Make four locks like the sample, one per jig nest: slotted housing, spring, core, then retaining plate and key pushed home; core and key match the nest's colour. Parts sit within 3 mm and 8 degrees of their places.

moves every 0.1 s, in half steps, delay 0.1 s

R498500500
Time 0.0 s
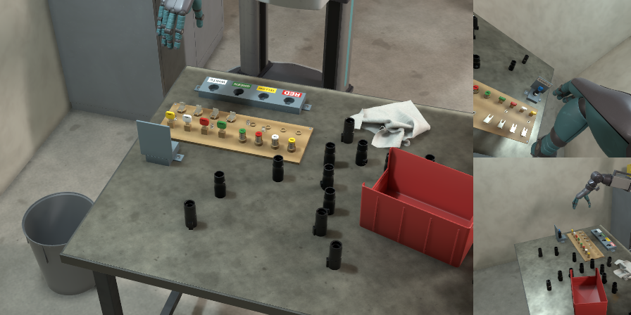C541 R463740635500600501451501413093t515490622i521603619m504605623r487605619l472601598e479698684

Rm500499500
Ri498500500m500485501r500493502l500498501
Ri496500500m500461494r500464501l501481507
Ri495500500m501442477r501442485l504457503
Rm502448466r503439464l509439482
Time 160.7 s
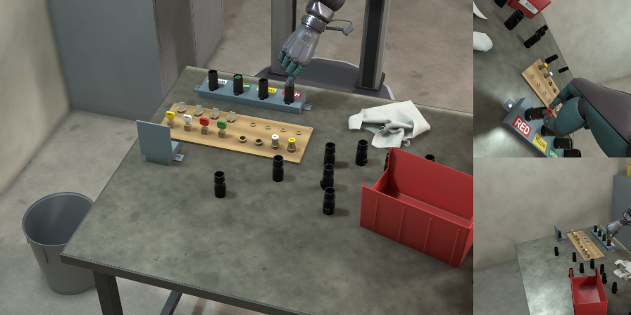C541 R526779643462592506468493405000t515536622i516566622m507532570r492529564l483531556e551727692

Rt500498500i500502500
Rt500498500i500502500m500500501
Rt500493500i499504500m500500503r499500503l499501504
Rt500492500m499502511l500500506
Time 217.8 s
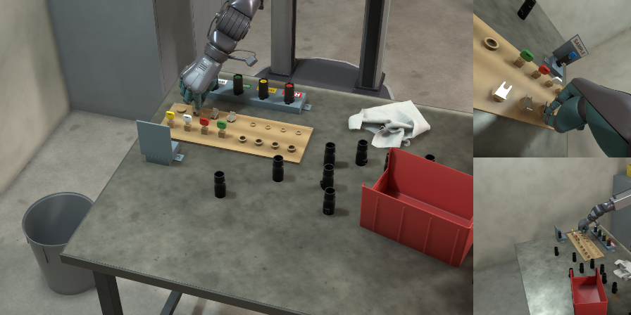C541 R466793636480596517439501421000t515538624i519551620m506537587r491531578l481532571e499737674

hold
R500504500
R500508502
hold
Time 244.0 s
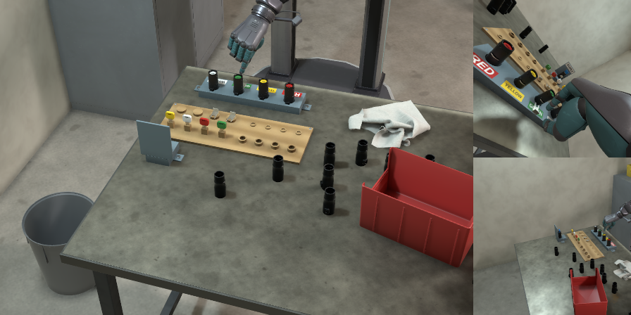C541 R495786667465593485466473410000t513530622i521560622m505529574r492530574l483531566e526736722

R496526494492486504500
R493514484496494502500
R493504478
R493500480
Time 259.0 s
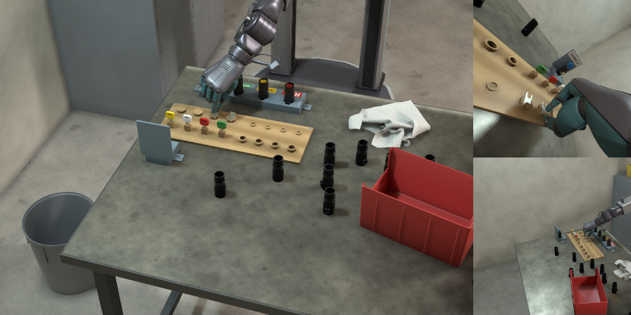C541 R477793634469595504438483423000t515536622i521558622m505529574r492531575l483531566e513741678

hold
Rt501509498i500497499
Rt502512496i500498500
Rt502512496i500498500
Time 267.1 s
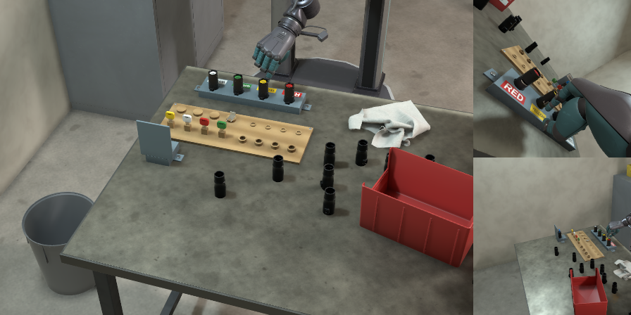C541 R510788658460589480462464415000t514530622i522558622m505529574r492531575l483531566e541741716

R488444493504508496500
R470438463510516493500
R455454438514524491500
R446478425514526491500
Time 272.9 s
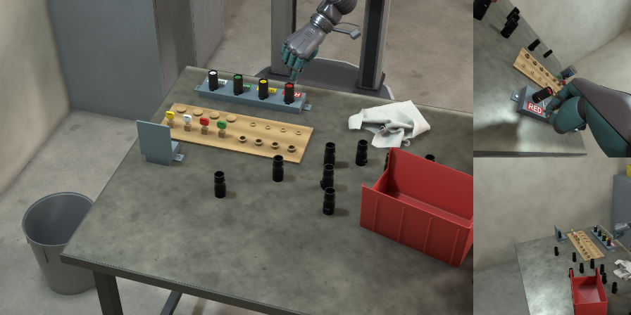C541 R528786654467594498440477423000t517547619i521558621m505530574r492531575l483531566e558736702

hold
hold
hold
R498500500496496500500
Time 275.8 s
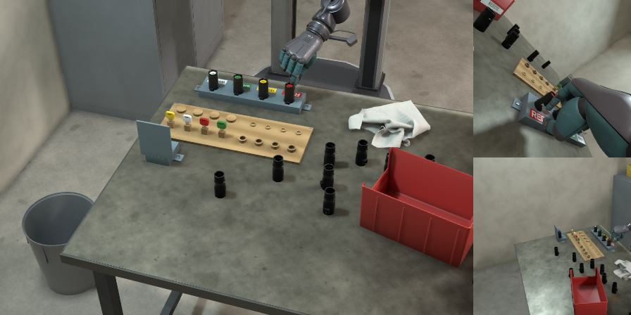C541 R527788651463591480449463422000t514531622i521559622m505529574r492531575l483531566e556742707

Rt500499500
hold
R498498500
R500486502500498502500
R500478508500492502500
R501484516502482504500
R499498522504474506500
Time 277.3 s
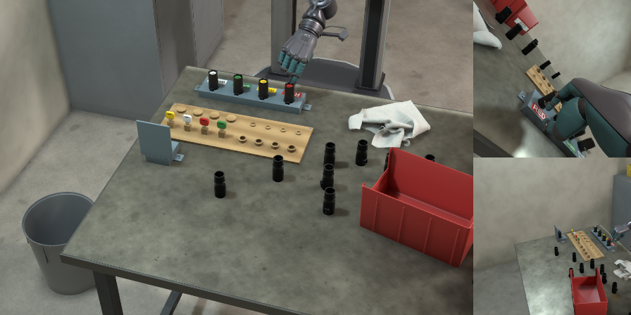C541 R527789652463590475474464410000t514530622i521559622m505529574r492531575l483531566e550742713

hold
hold
R500476508t501501500i494509501m501507513r499501503l499501505
R499450512502500500500i494507501
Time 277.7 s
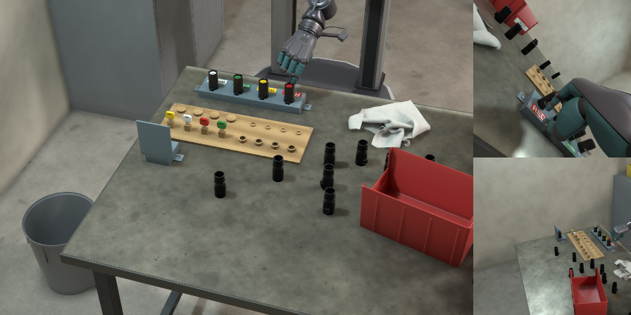C541 R527788652463590475474464410000t514530622i521559622m505529574r492531575l483531566e550740714

R475440487508500498500i495506501
R448444453516502493500
R428458428522502491500i500499500
R420476420524502491500t500504500l501501500
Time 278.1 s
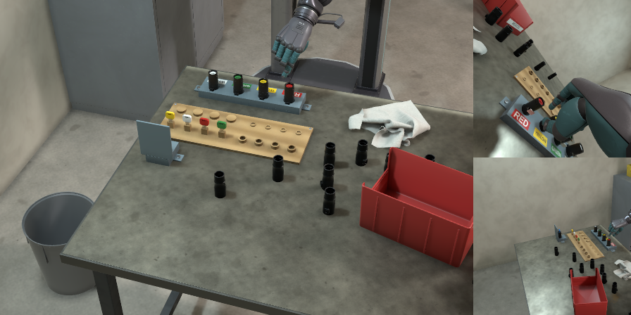C541 R520776647466592483472473408005t515531622i515566623m506536587r491532578l482532570e542728703

R416494418522500493500t501508498i501493499m500499497r500499497l501500498
R418508420518500493500t499500500i500499500m500501500r500500499l501501500
R418514420516502495500t500497501m500500501l500500501
R418516420514502495500r500500501
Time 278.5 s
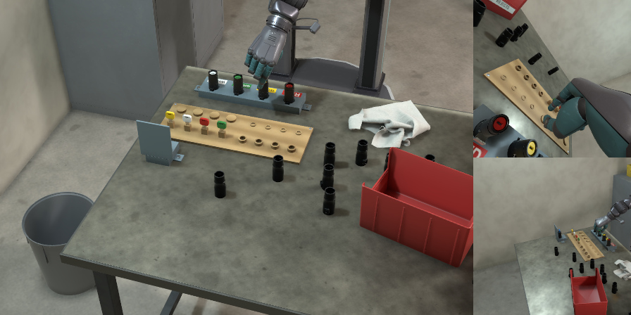C541 R503776630472596498470489405000t515535621i516562622m506536586r491532577l482532569e525725680

R418516420512502495500i500501500
R422516424510500495500t500499500
R437520439508500498500
R454524458
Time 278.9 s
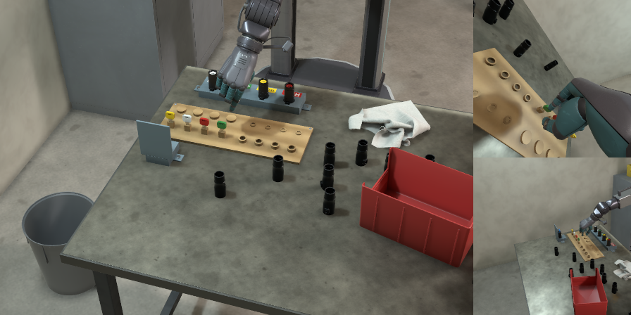C541 R486780614475597507469499405003t515532622i516564622m506536587r491532579l482532570e509726659

R477516479
R492506494
R498500500500500500500
hold
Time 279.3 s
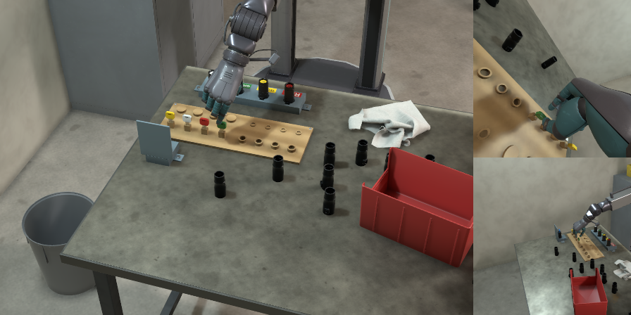C541 R482783610475597508469500405004t515531622i516564622m506536587r491532579l482532570e506728656

R500500500
hold
hold
hold
R500500500
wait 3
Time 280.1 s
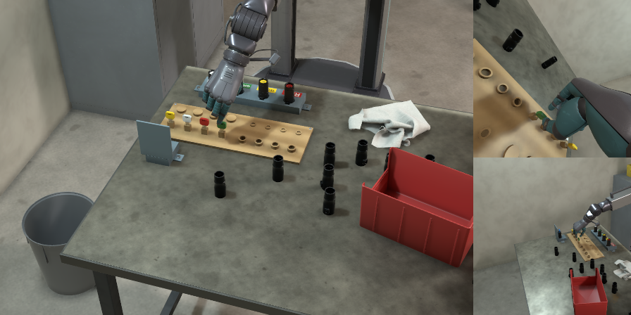C541 R482783610475597509469501405004t515531622i516564622m506536587r491532579l482532570e507728656

R500510500t500504500i500502500
R500522502t500505500i499500500
R498526502t500505500
R498522502t500504500i499500500
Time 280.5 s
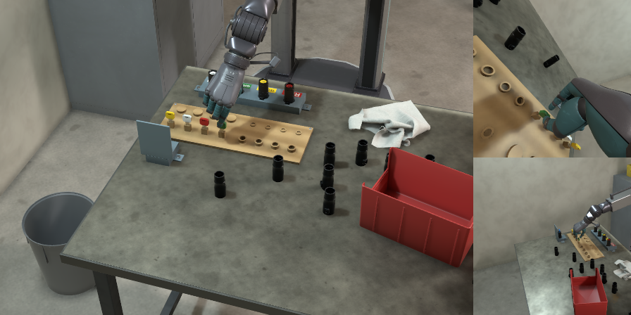C541 R482786610475597509469501405000t515536622i515565622m506536587r491532579l482532570e507731657

R500514500t500504500i500499500
Rt499504500i500499500
Rt499504500
Rt500504500i501497500
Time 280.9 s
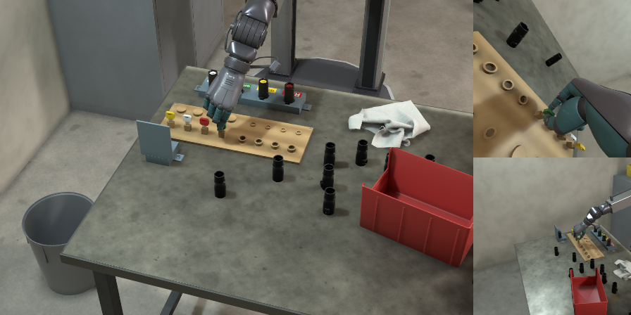C541 R483788610475597509469501405000t515539622i516564622m506536587r491532579l482532570e507733657

Rt500505499i501495499
R498500500t500505499m500500499
Ri500496499
Rt500501499i499504501
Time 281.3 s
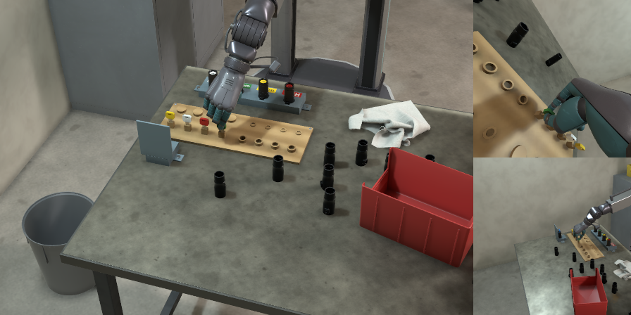C541 R482788610475597509469501405000t515540623i516559622m506537587r491532579l482532570e507733657

Rt501508496i500501500m500499498r500499498l501500499
Rt501514493i501493498m500498496r500499496l502500497
Rt502520492i503485496m500498496l502499496
Ri502486496m500498496r500499496l502499496
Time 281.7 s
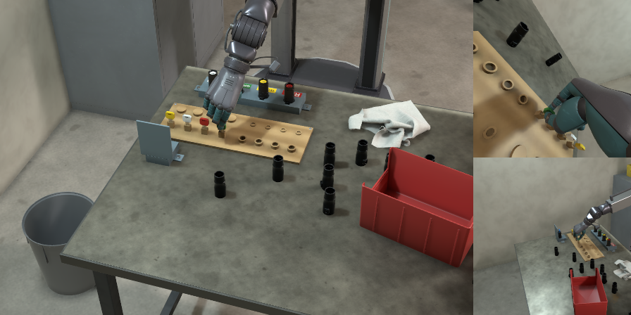C541 R482788610475597509469501405000t516543621i516560622m506537586r491531576l483531567e507733657

Rm501498496r500499496l502499496
R500498500t501517492r500499496l501499496
R498486500m501498496r500499496l501499496
R498470500m500498496r500499496l501500496
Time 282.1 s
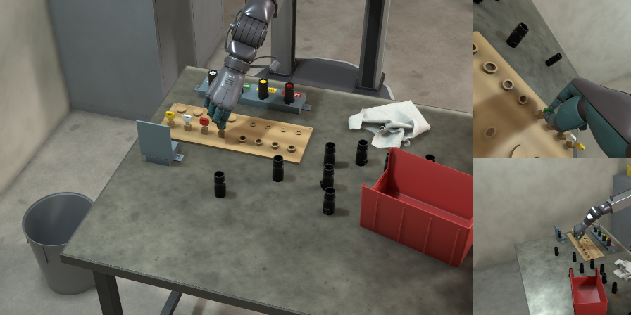C541 R483787610475597508469500405000t516544621i516560622m506537584r491530572l484530562e507732657

R498452500m500498496r500499496
R500440502m500498496r500499496
R505450526t501517492i502486496r500499496l500500498
R513470555500502500500
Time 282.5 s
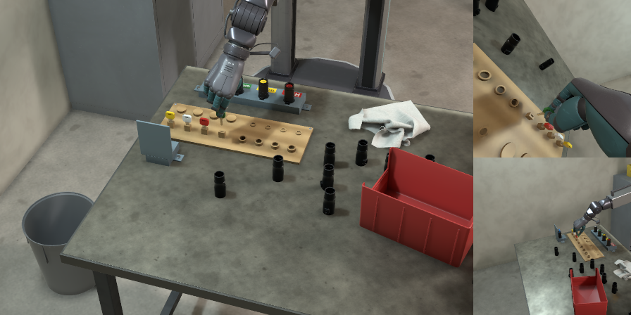C541 R483776612475597508469500405000t516545621i516560622m506537583r492528569l484530559e507723659

R518480583500504500500m500498496r500500496l500501499
R521478599500504500500
R523476605500504500500
R525478607502504500500m501499496r500500497
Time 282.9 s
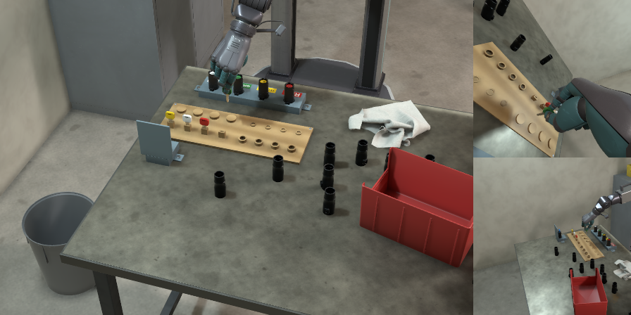C541 R488771632475597508467499406000t516545621i516560622m506536581r492528566l483531557e513718679

R523482605502504500500
R521488599
R516508569502502498500m500499496
R508528536
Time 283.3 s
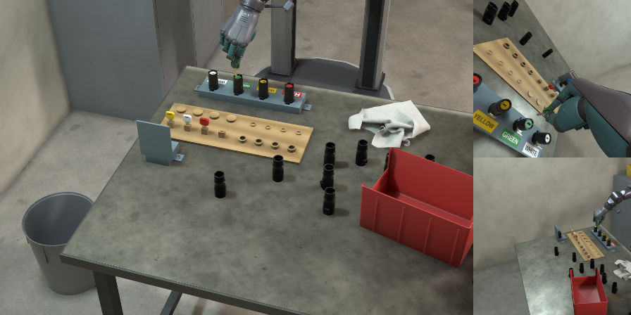C541 R492769652476597509465499406000t516545621i516560622m506536580r492528565l483531557e518716698

R503526510502502500500
Rm500499496
hold
R498500500
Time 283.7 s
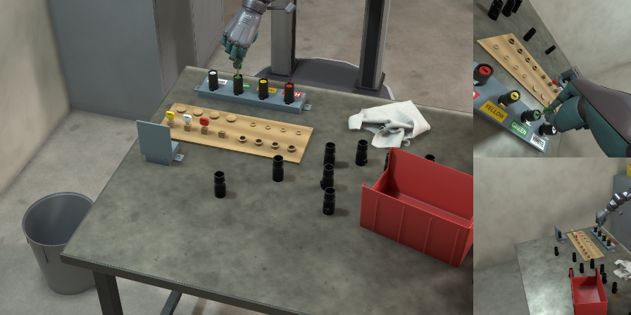C541 R493772654475596509464500407000t516545621i516560622m506536576r492528565l483531557e519718699

Ri503485495m501499497
hold
R498502500498498500500
R498502500494496502500t501516493i502484495m500499498
R498504500494496502500
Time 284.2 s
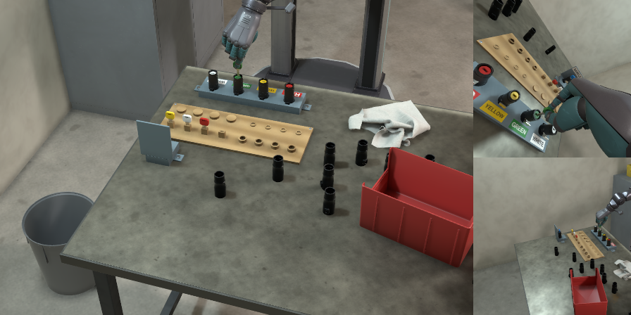C541 R493773654475597508465499406000t516545621i517561622m507535574r492528565l483531557e519719700

R500506500
R498508500498500500500m500499498
R498510500
R498512500
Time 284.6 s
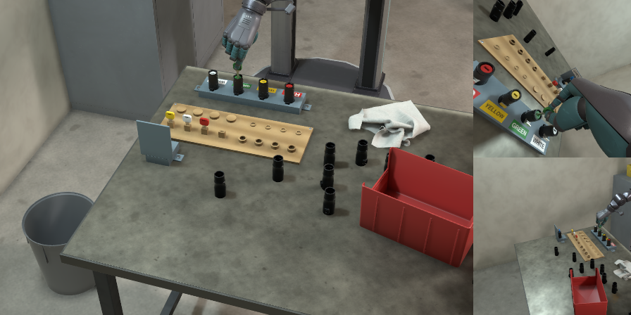C541 R492774654474596505466496406000t516545621i517561622m507535573r492528565l483531557e519721702

R500512498
R500512498m500499498
R498514500
R498516500
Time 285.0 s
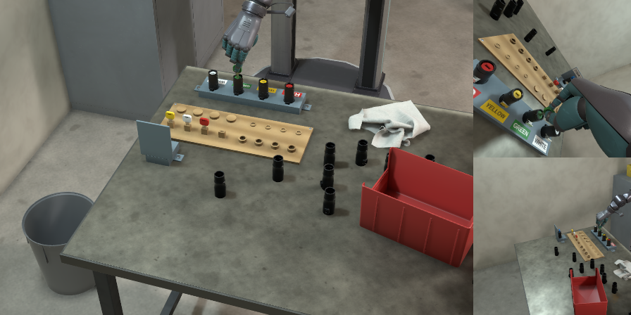C541 R493776654474596505466496406000t516545621i517561622m507534572r492528565l483531557e519723701

R498514498
R500514498
R498498500
hold
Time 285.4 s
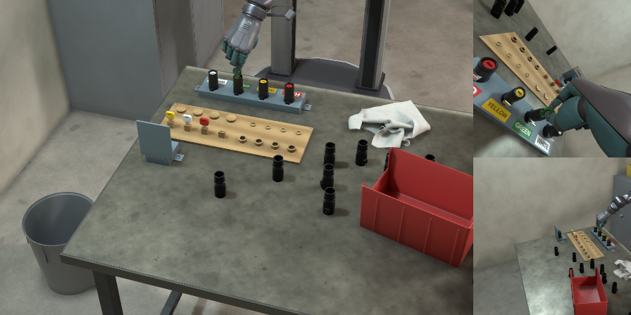C541 R493778654474596505466496406000t515545621i516561622m507534572r492528565l483531557e519723701

hold
hold
hold
hold
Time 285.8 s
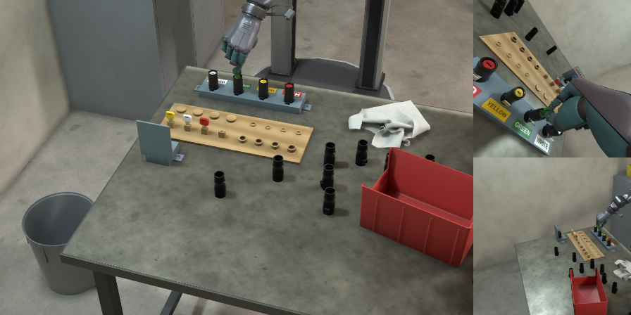C541 R492777654474596505466496406000t516545621i517561622m507534572r492528565l483531557e519723701

hold
R500502498
R500506498
R498510498
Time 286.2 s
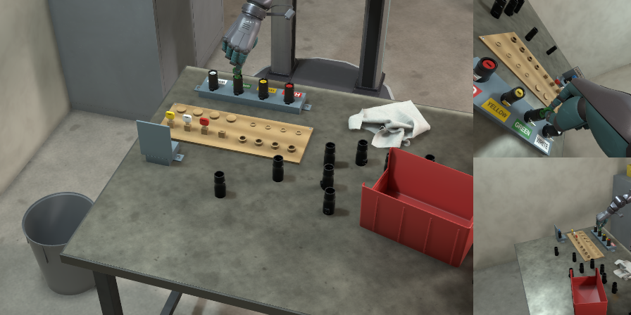C541 R493777654474596505466496406000t516545621i517561622m507534572r492528565l483531557e519724701

R498512500
R498514500
R498514500
R498512498
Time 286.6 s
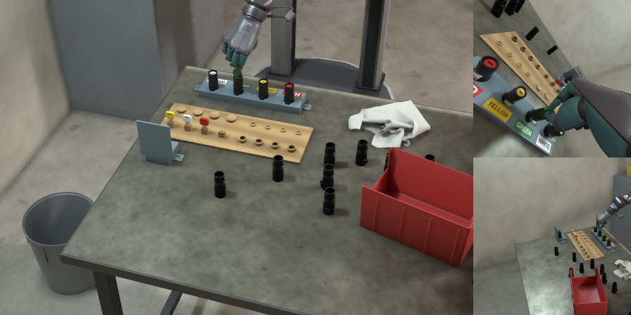C541 R493779654474596505466496406000t516545621i517561622m507534572r492528565l483531557e519725701

hold
hold
R498510500t503516492m500499498
hold
hold
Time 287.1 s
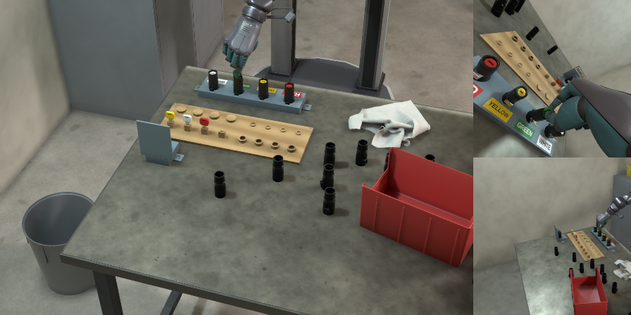C541 R493779654474596505466496406000t515546621i516561622m506534572r492528565l483531557e519725701

R498506498t502511495i501488497l501500500
R498504498t500503499i500497499m500500499r500500499l500500501
R498502498t500499500i501500500m500500501r500500501l500500501
R500500498i500501500m500500501r500500501l500500501
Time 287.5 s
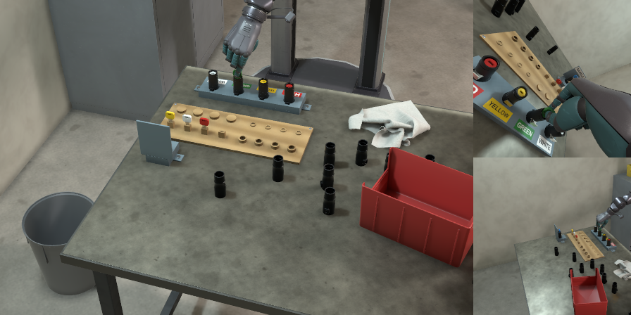C541 R493779654474596505466496406000t515545621i516562622m506534572r492528565l483531556e519725701

R500500498i500501500m501500500r500500499
Rt500500499i500501500m500500499r500500499
R498500500t500497500i500503500
Rt500491500i500508500m500501503r500500503l500500502
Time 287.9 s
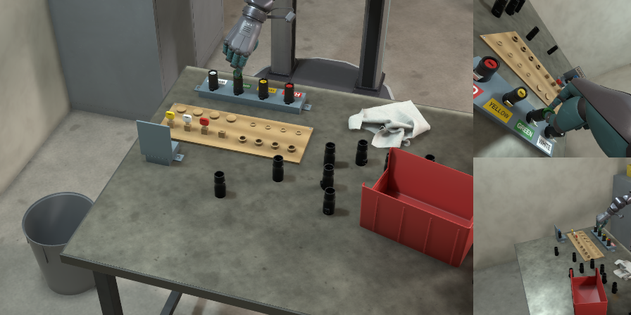C541 R493779654474596505466496406000t515543621i516563622m507534572r492528566l483531557e519725701

Rt500487501i499509501m500500507r500500505l499501505
Rt500488501m500501507r500502508l499500506
R498496500t500495500i499504500m499502512r499503510l499501512
R498478500i499498500r499503507
